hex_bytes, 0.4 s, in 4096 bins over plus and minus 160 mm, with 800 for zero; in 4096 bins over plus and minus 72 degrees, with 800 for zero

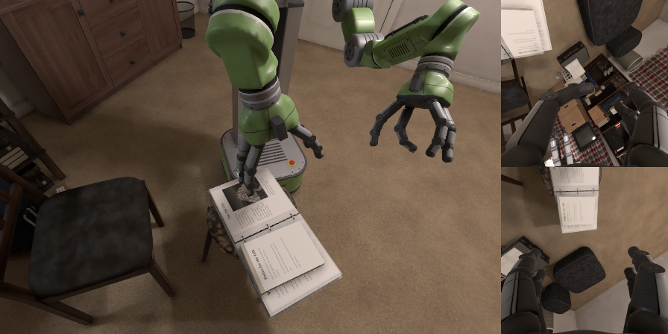R 71 387 318, 30 95 -7, 87 -24 43, 126, tips 18 -74 147, 18 74 147, -18 74 147, -18 -74 147. L 334 388 376, -27 67 -69, 49 -52 -70, 50, tips 18 72 147, 18 6 138, -18 -58 147, -18 58 147. Camera 1406, 3 78 63, 100 -4 0

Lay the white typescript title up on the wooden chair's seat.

86B77DA0280080080000080080080080080080080080080080080080091D6F0966800800800AE380080080080084E7A9800800800800800800
